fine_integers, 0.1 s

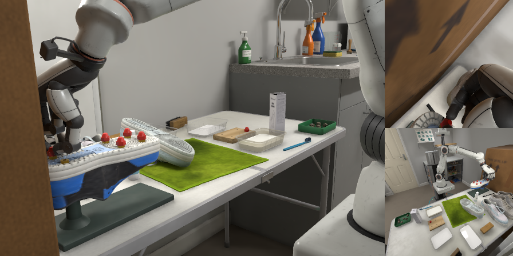R 548 446 856, 3 1 -100, 97 23 3, 2, tips 24 49 154, 26 82 157, 9 62 97, -14 58 86, -31 57 78. Base. Camera -112 767 1072, 66 -71 -24, -74 -67 -3
54766,44579,85619,19304,24527,434,185,2431,4881,15416,2558,8186,15657,933,6206,9670,-1447,5801,8621,-3087,5737,7788,0,0,0

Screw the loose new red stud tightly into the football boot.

54802,44557,85617,19228,24542,371,0,2435,5078,15316,2559,7982,15555,929,6250,9649,-1385,5785,8544,-2981,5717,7736,5,2,5
